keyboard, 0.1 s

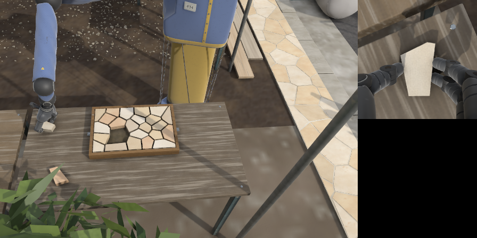R -620 1341 955, -31 95 7, 33 4 94, 49, tips 0 -36 176, 15 36 178, -15 35 177. Base. Camera 1369, 7 79 61, 100 -9 0

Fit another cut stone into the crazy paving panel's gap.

> d2 r10 s1 e1 x15
